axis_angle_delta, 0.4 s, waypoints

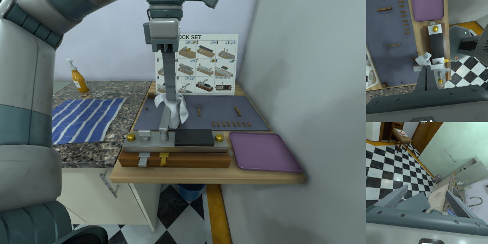R -145 -1 443, -37 78 -51, 60 62 52, 128. L 432 193 173, 0 0 -100, -93 -38 0, 2. Base. Head 22 39. Camera 132 35 350, 72 30 -63, 38 -92 0

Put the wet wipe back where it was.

right position: 0.0 -0.2 0.0; rotation: 1.00 0.09 0.01 0.1
left position: 3.6 -16.5 -2.4; rotation: 0.32 -0.95 0.00 0.4; gripper: 0.0
base: 0.0 0.0 0.0
